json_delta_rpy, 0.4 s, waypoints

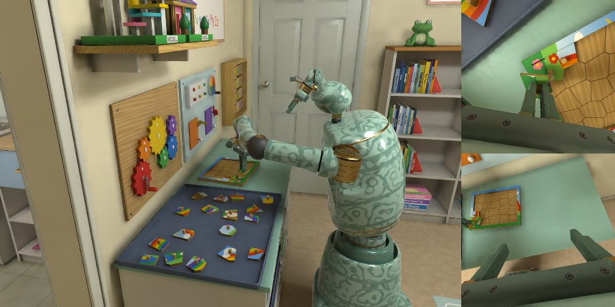R 391 -397 298, 56 0 -83, 0 -100 0, 110. L 572 -47 80, -1 3 -100, 68 -74 -3, 9. Base. Camera 260 1377 686, 24 -91 -34, -97 -25 -1

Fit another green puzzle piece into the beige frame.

{"right": {"position": {"x": 0.2, "y": 0.1, "z": 0.1}, "rotation": {"roll": 0.1, "pitch": 0.0, "yaw": 0.1}}, "left": {"position": {"x": 16.8, "y": -48.9, "z": -23.7}, "rotation": {"roll": -1.0, "pitch": -0.8, "yaw": 11.1}, "grip": 0.00}, "base": {"forward": 0.1, "left": 0.0, "turn_left": 0.0}}
